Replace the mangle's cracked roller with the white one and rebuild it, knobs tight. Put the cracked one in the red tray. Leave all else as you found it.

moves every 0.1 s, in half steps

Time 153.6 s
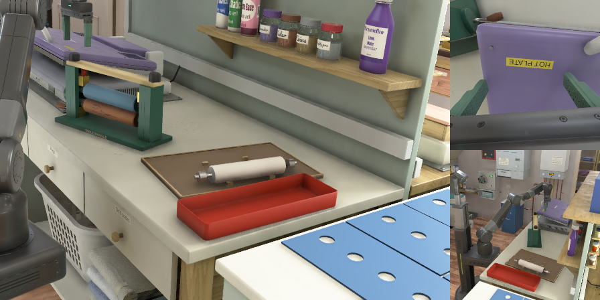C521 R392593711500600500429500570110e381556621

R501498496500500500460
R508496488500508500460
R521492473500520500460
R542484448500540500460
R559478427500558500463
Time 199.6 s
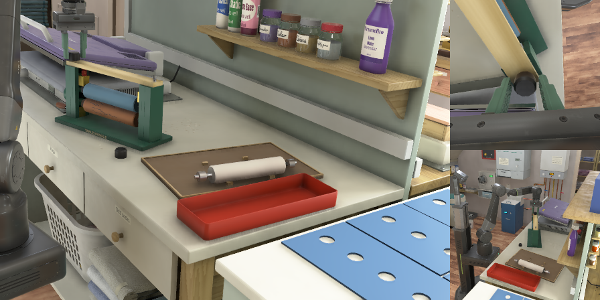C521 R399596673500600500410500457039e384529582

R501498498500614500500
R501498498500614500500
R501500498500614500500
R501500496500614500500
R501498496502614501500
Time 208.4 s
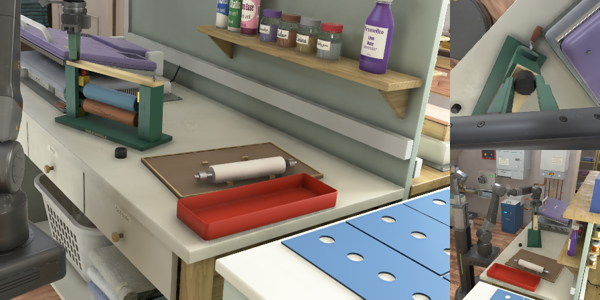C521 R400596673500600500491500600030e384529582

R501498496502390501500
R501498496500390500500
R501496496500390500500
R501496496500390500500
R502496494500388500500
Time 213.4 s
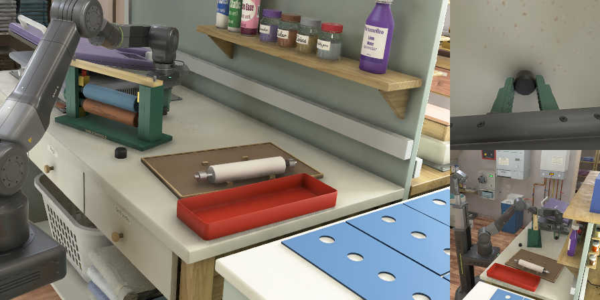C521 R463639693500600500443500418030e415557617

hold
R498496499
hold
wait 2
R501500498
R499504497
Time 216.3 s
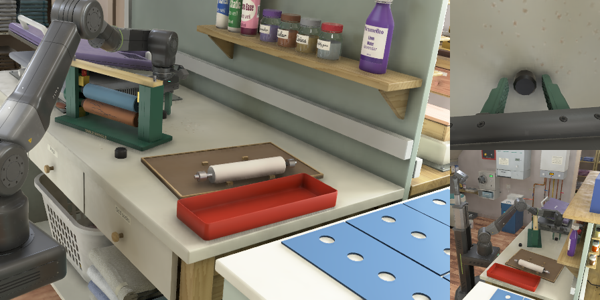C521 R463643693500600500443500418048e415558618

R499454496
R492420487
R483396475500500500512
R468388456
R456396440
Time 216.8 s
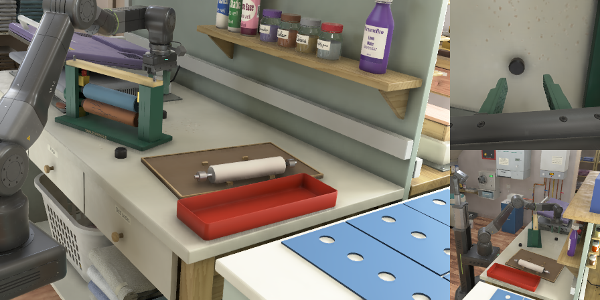C521 R460622688500600500443500418059e411549610

R451400432
R449402431
R447406428
R445412423
R437430415
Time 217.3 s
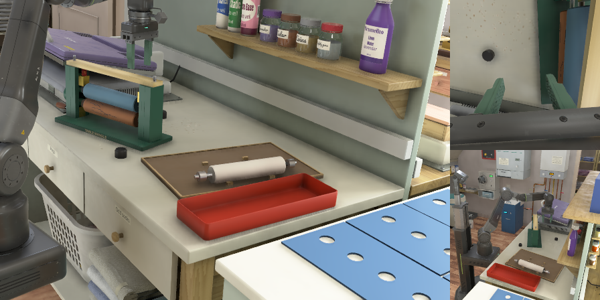C521 R446597670500600501443501418060e400533588

R431452408
R437488415
R449520431
R471544461
R490548486
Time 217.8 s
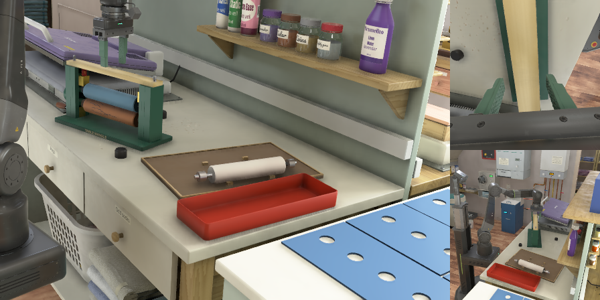C521 R431596651500600501443501418060e392525568

R501538498
R500520500500500500460
R501506498500500500460
R501500498500500500460
hold
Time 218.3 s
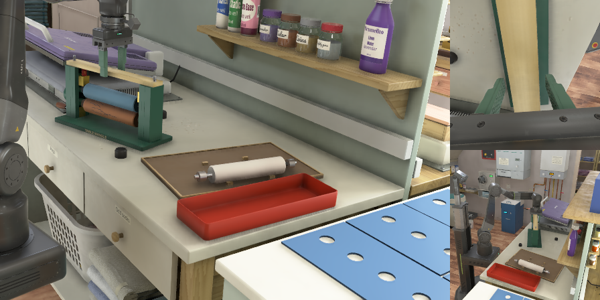C521 R432601651500600500443500418047e392526569

R498498499500500500460
R499498497500500500490
R501498498500500500490
R501498498500500500490
hold
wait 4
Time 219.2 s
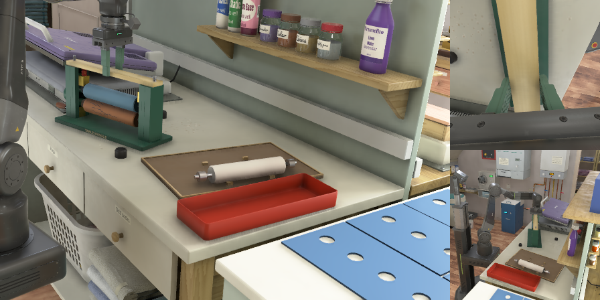C521 R431601651500600500443500418039e392526569

R501482498
R501464498
R501452498
R503450499
R513454504
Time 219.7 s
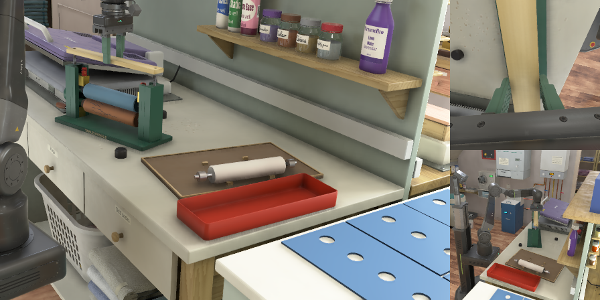C521 R432591651500600500443500418039e392525568

R529464514
R553494530
R574528539
R572564538
R559588532
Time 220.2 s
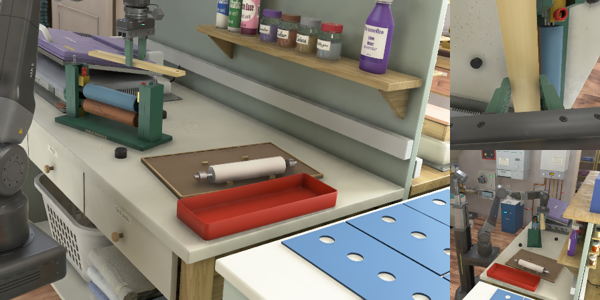C521 R447598660500600500443499418039e399530580

R551602525
R547606524
R545606523
R543604522
R538602519
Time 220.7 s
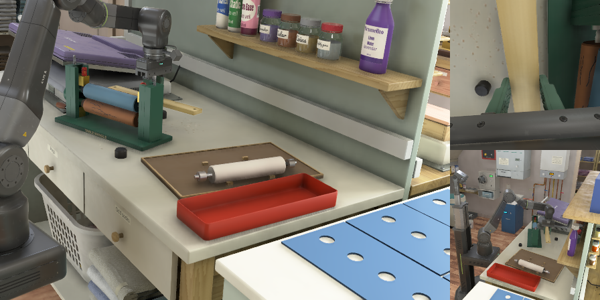C521 R460626667500600500443500418039e408538594

R529596514
R517574507
R508548502
R501522498
hold
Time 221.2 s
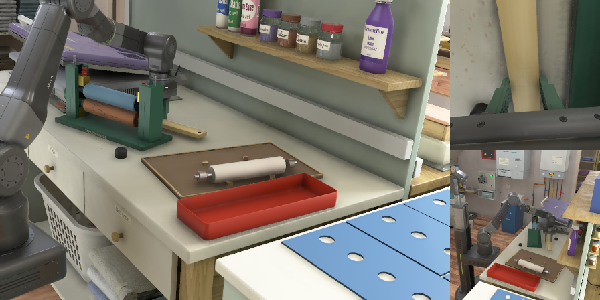C521 R463641668500600500443500418039e413544601

hold
hold
R501498498
R501502498
R499506497
R499508497
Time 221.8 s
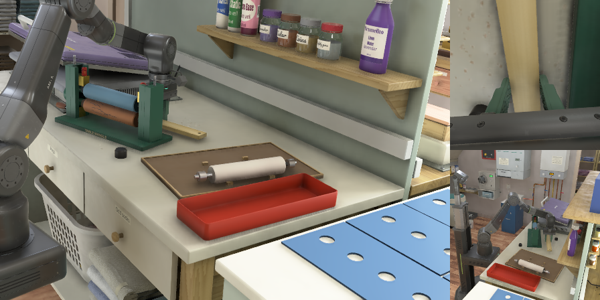C521 R463642668500600500443500418039e413544601

R499508497
R501510498
R501508498
R499504497
hold
hold
R501498498
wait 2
R499498497
R499498497500500500521
hold
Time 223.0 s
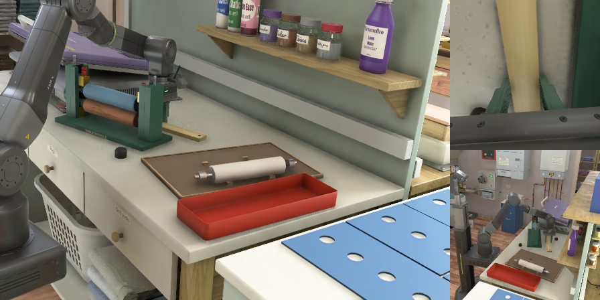C521 R463644668500600500443500418039e413544602

hold
hold
hold
hold
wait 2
R499478497
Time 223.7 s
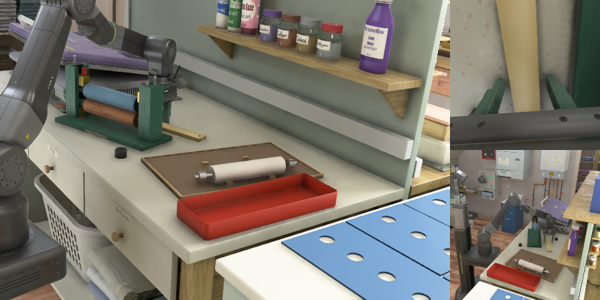C521 R463644668500600500443500418060e413544602

R496452499
R484416497
R468392496500500500483
R444386497
R423394496
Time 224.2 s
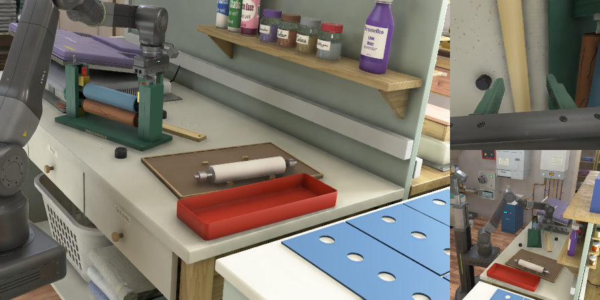C521 R455619668500600500443500418060e407538594

R413400495
R411400495
R409404496
R405410495
R392430495
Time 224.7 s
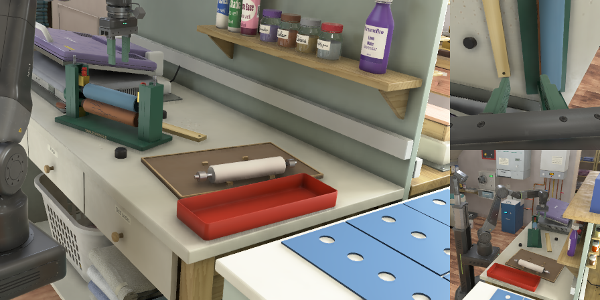C521 R430594667501600500443500418043e395530583

R382454494
R392492495
R415528496
R453564497
R484582497
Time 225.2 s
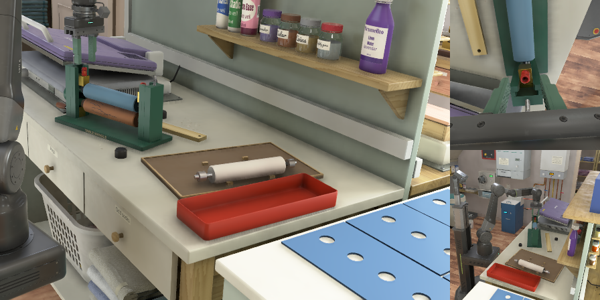C521 R408600667500600500443500418043e387528577

R501578498
R503564499
R501540498
R501520496502500501460
R501504496502500501460
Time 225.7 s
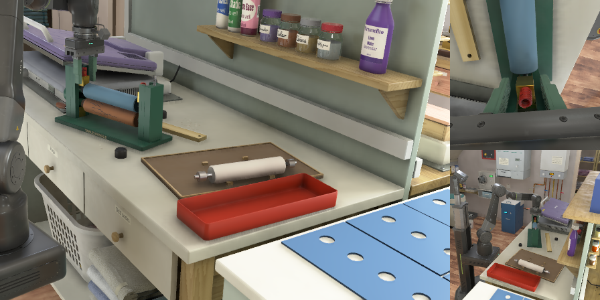C521 R409613667500600500443500418039e387529580

R501498496500500500460
R499498497500500500471
hold
hold
R500498500
hold
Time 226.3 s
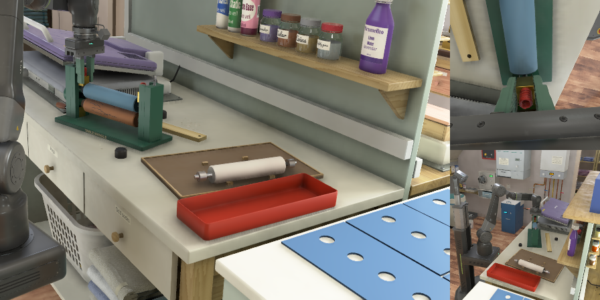C521 R409612667500600500443500418023e387529580

hold
hold
R501478498
R501458498
R499440497
R501434498
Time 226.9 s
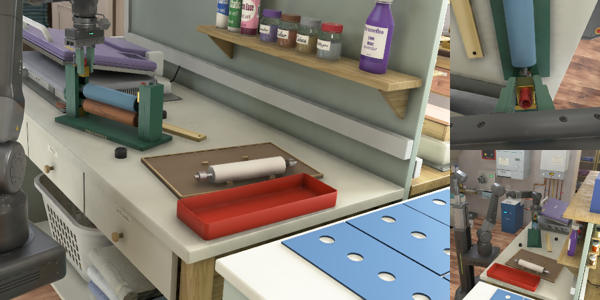C521 R409604667500600500443500418023e387528578

R501430498
R506434502
R526448517
R550468533
R574496551
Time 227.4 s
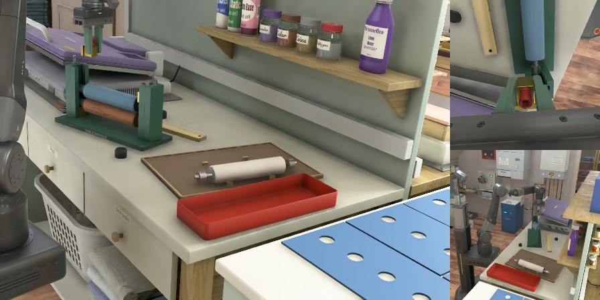C521 R416591672500600500443500418023e389529582

R587522562
R587552562
R579572555
R568584549
R565590546
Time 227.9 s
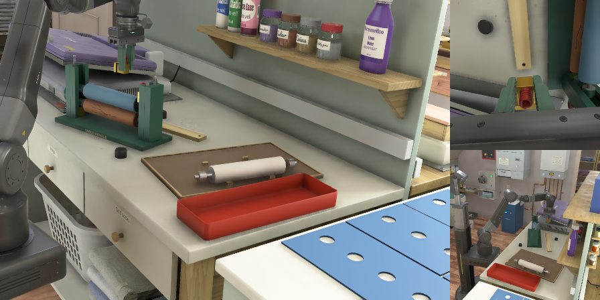C521 R437608688500600500443499418023e399541602

R563592546
R562592543
R557594539
R546590532
R528574517
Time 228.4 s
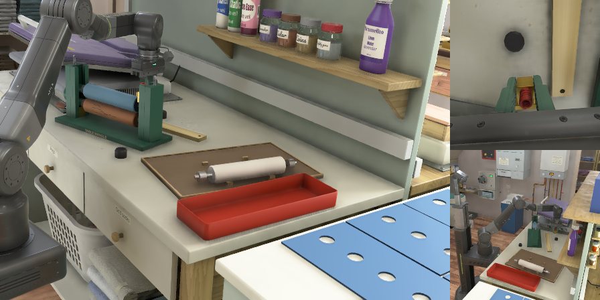C521 R452633699500600499443499418023e408555617

R509550505
R500522500
R499504497
hold
hold
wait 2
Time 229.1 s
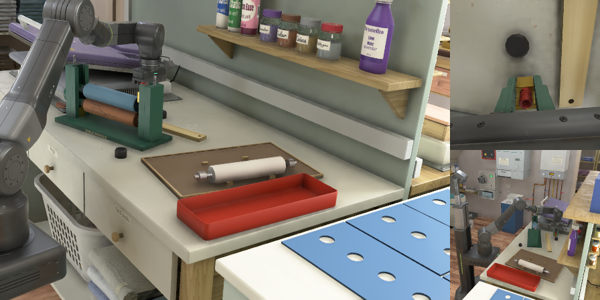C521 R452638699500600500443500418023e409558619

R501500498
R501504498
R499506497
R499506497
R499508497
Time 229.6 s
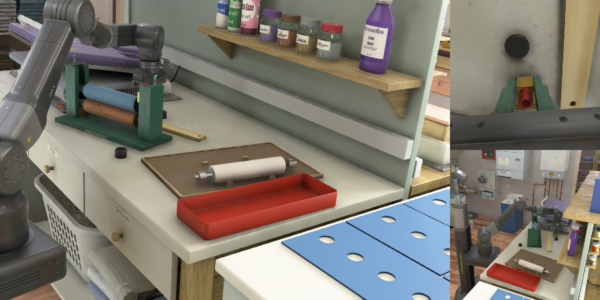C521 R452640699500600500443500418023e409558620

R501508498
R501506498
hold
hold
R501496498
hold
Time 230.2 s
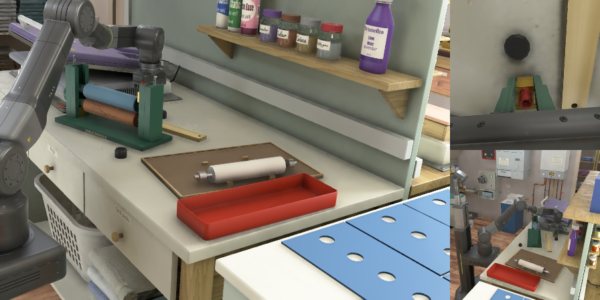C521 R452641699500600500443500418023e410559620

hold
hold
hold
hold
R499498496500500500519
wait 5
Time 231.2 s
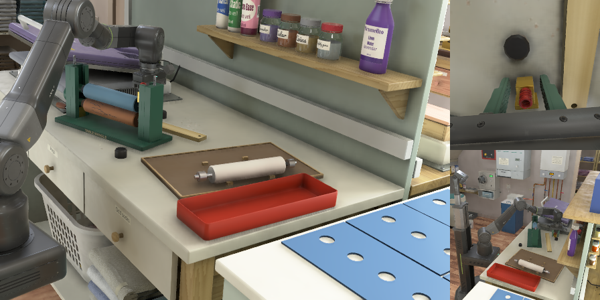C521 R452641699500600500443500418042e410559620

hold
hold
R499478497
R499452496
R500420485
R502400469
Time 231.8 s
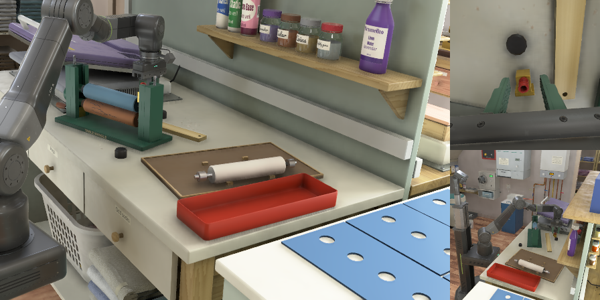C521 R452630697500600500443500418042e409556618

R502396442
R503404419
R505412407
R504414404
R502416404
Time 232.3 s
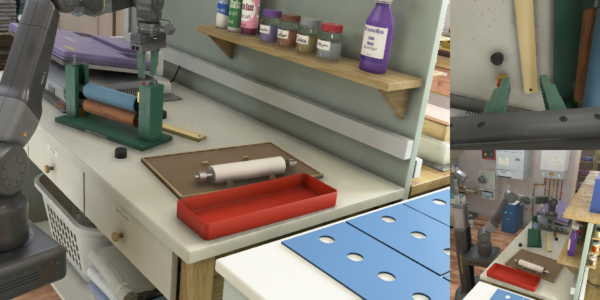C521 R453605676500600500443500418042e406540598

R503418400
R505430394
R505442388
R505460382
R503478381
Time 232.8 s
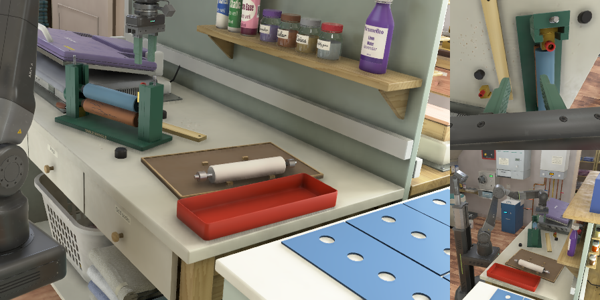C521 R454590647500600501443500418042e400528574

R502514404
R502546435
R502572469
R499580489
R498572499
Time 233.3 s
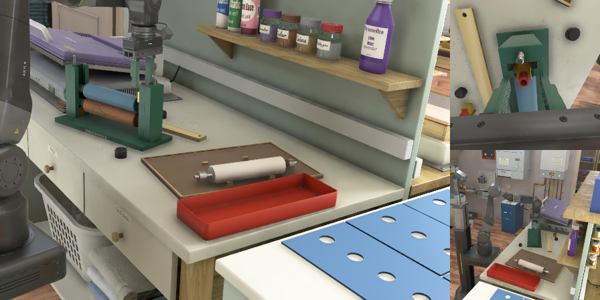C521 R454605635500600500443500418042e397525565

R498556499
R500534500
R500516500500500500460
R499506497500500500460
R499500497500500500460
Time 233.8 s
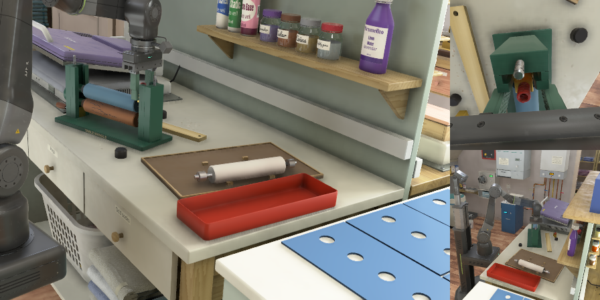C521 R454612635500600500443500418042e398526567

hold
R500498500500500500468
hold
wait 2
R499480497
R499460497
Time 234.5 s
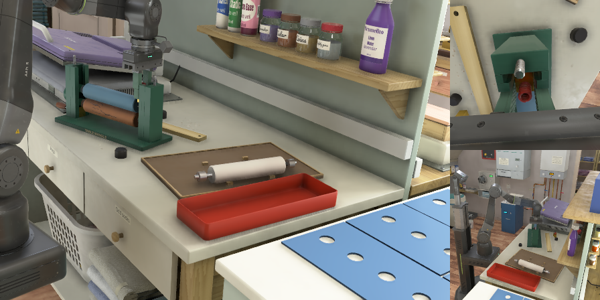C521 R454611635500600500443499418023e398526567

R499442497
R499434497
R501430498
R501432498
R511436499
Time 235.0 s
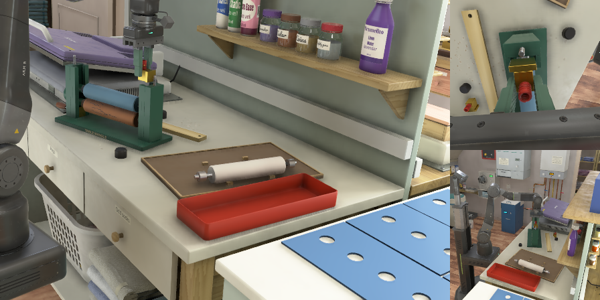C521 R454595635500600500443499418023e397525564

R525444500501504498500
R561466501500508500500
R592490502500512500500
R614510505500514500500
R616522506501516498500
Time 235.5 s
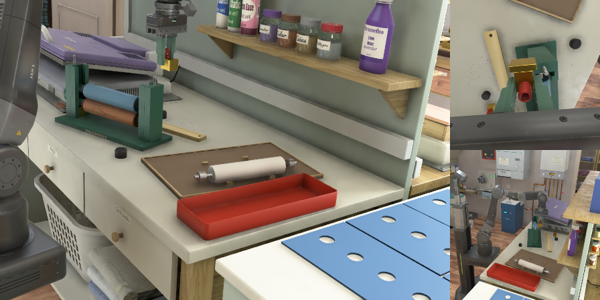C521 R473588636499600500437499422023e406528572

R608542503501516498500
R596562504501516498500
R579584502500514500500
R562598503500514500500
R550608501501514498500
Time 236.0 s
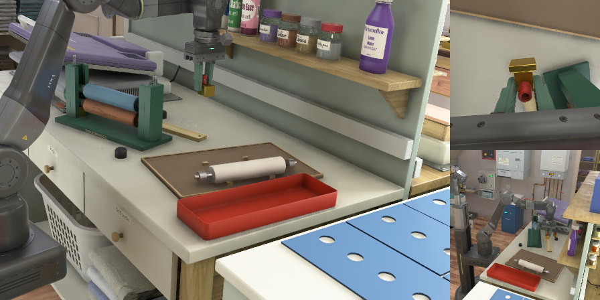C521 R497607637499600500427499432023e423537583

R542610501501512498500
R532610500501510498500
R521604500
R511580499501504498500
R503552499
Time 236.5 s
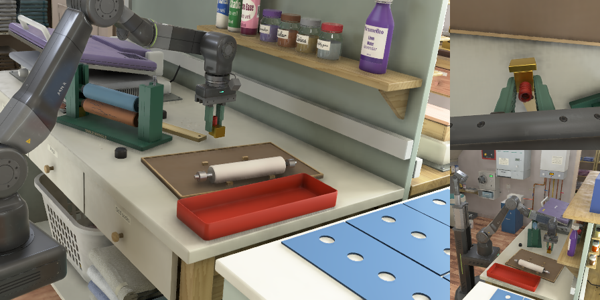C521 R505634638500600500422500438023e432545589

R498522499
R496504499
hold
hold
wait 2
R498500499
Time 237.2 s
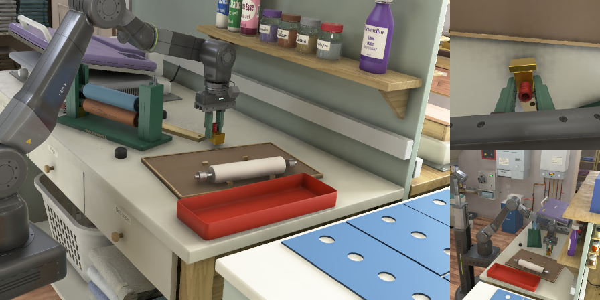C521 R505638638500600501421500438023e433545590

R498504499
R498508499
R499508497
R499508497
R498508499
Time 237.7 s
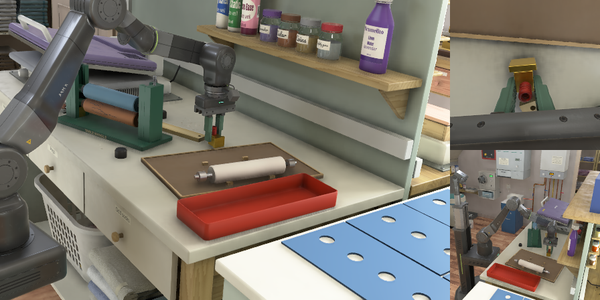C521 R505640638500600501421500438023e433546590

R498506499
hold
hold
R498502499500500500519
hold
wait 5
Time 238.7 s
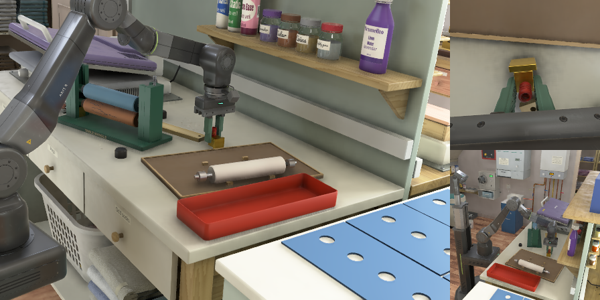C521 R505641638500600500421500438029e434546591

hold
R499498497500500500500
hold
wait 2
R500476500
R498450499
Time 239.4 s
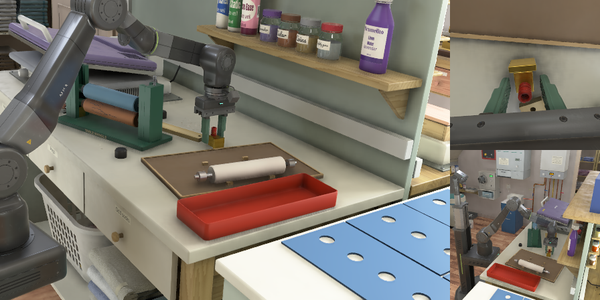C521 R505640638500600500421500438042e433546590

R489418501500498500500
R478396503500496500521
R458386505500494500500
R443390509500492500500
R429394511500490500500
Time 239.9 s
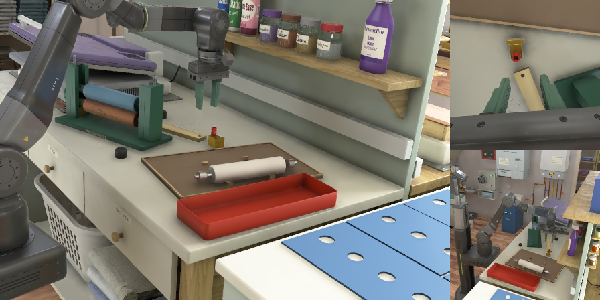C521 R497614639500600500424500435044e424539585

R422400513500490500500
R411410515500488500500
R400426516499488502500
R389446519499488502500
R383464519500486500500
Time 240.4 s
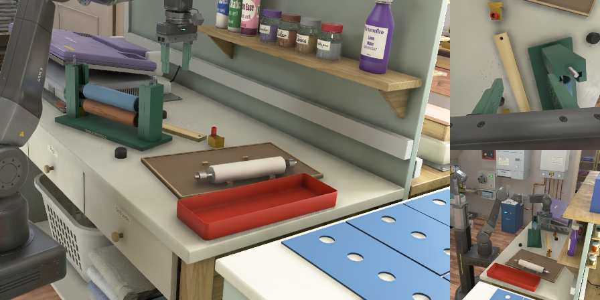C521 R473593644500600500431500427063e408530577

R378478520500486500500
R376488521499488502500
R376492521499488502500
R380496520500488500500
R405520514502490501500
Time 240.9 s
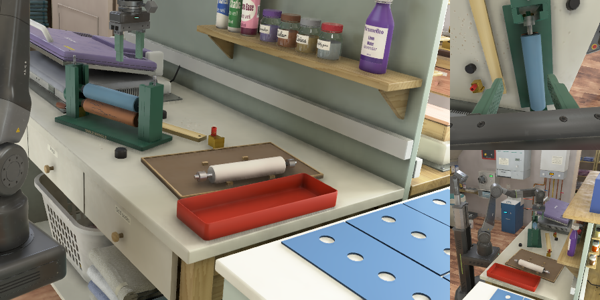C521 R440589649501600500441500420063e394526569

R434550508501492503500
R467572504
R489584501
R501590498
R503586499
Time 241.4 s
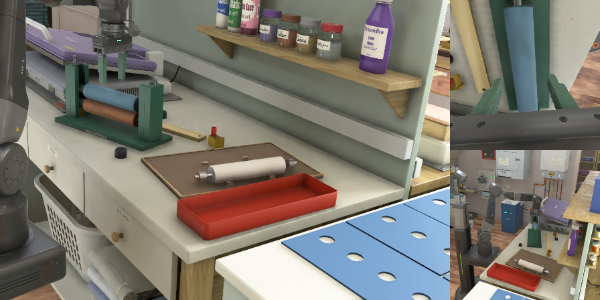C521 R431608651500600500443500417063e392526570

R501572498
R501556498
R501534498
R501516498500500500460
R499504497500500500460
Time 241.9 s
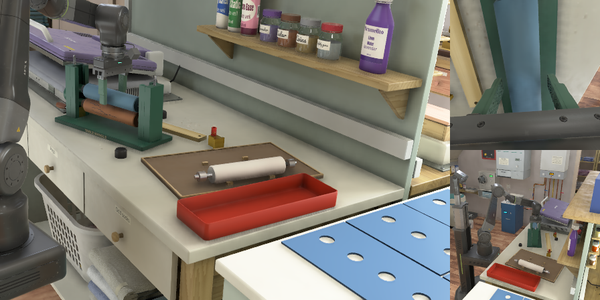C521 R432621651500600500443500418063e394527574

R499500497500500500460
hold
R501500498500500500460
R501500498500500500490
R501500498500500500490
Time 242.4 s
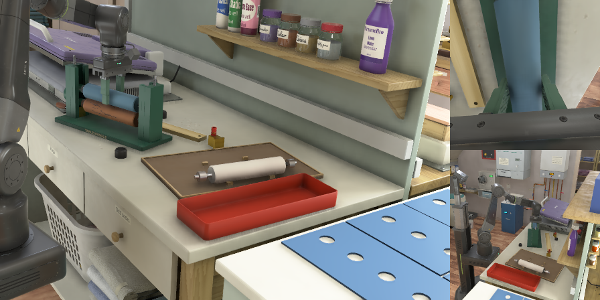C521 R431621651500600500443500418043e394527574

R499500497500500500490
hold
hold
hold
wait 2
R501476498
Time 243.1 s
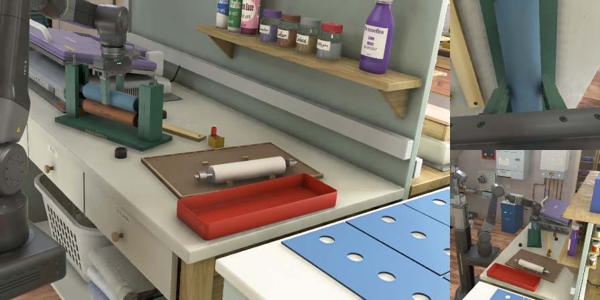C521 R431621651499600500443500418043e394527574

R501452498
R501424498
R499406497
R501398498
R501402498
